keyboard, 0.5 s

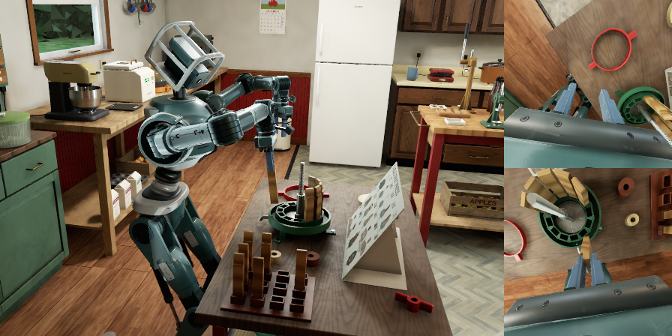R 77 541 1519, 15 99 -3, -18 0 -98, 11. L 128 518 1894, 1 100 0, 59 0 -81, 44. Base. Camera 799, 1 34 94, 100 -2 0

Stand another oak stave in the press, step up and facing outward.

R> d78 f23 w92 e1 l3 x11
